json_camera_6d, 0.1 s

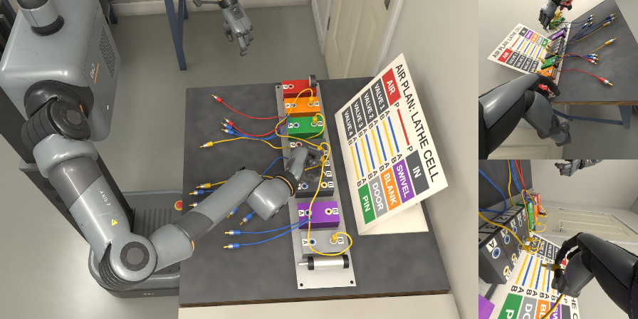R 220 12 1144, 88 6 47, -8 -96 27, 1, tips 17 33 108, 25 56 110, 6 45 63, -14 43 56. L -4 -376 1441, 5 53 85, -60 -67 45, 39, tips 17 -8 116, 27 -84 117, 6 -44 75, -13 -40 66. Base. Camera 1137, -5 -54 -84
{"right": {"position": [0.220, 0.012, 1.144], "rotation": [-0.461, 0.277, 0.843, -0.083, -0.959, 0.270], "gripper": 0.001, "thumb": [0.017, 0.033, 0.108], "index": [0.025, 0.056, 0.110], "middle": [0.006, 0.045, 0.063], "ring": [-0.014, 0.043, 0.056]}, "left": {"position": [-0.004, -0.376, 1.441], "rotation": [-0.801, 0.530, -0.278, -0.596, -0.665, 0.449], "gripper": 0.039, "thumb": [0.017, -0.008, 0.116], "index": [0.027, -0.084, 0.117], "middle": [0.006, -0.044, 0.075], "ring": [-0.013, -0.040, 0.066]}, "base": [0.000, 0.000, 0.000]}

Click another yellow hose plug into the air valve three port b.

{"right": {"position": [0.233, 0.002, 1.167], "rotation": [-0.402, 0.337, 0.852, -0.144, -0.942, 0.305], "gripper": 0.000, "thumb": [0.019, 0.045, 0.102], "index": [0.024, 0.043, 0.102], "middle": [0.006, 0.045, 0.063], "ring": [-0.014, 0.043, 0.056]}, "left": {"position": [-0.005, -0.376, 1.441], "rotation": [-0.801, 0.530, -0.279, -0.596, -0.665, 0.450], "gripper": 0.040, "thumb": [0.017, -0.008, 0.116], "index": [0.027, -0.085, 0.117], "middle": [0.006, -0.044, 0.075], "ring": [-0.013, -0.040, 0.066]}, "base": [0.000, 0.000, 0.000]}
